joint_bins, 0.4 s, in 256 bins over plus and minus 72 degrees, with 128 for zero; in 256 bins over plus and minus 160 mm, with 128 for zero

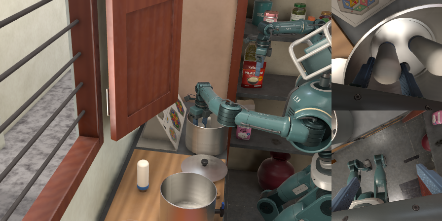R joints -7 131 37 115 -43 92 -137, 321 -264 356, 0 0 -100, 0 -100 0, 110. L joints 95 9 -99 69 -83 84 -152, 531 15 120, 1 0 -100, -52 -85 -1, 46. Torso joints 335. Base. Camera 130 1647 1092, 29 -83 -47, -94 -35 3

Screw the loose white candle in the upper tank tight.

128 128 128 128 128 128 128 255 129 128 129 128 129 129 127 141 128 128 128 128
